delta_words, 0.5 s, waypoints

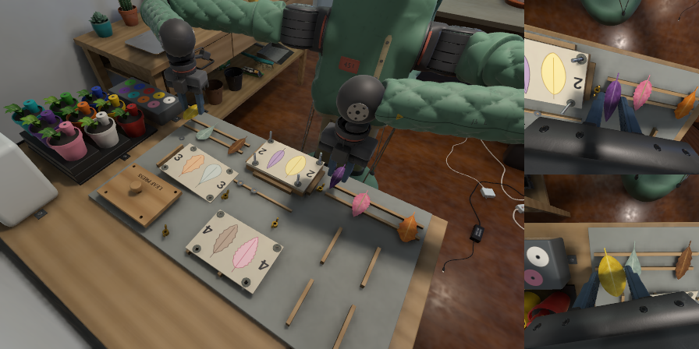R -213 511 718, 0 100 0, 93 0 -36, 45. L 183 511 450, 0 100 0, 83 0 -56, 25. Camera 598, 0 75 66, 100 0 0

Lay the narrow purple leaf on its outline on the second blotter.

R right 22 up 16 near 15 ccw 50 close 1 L left 48 up 16 away 33 tipaway 0 close 1
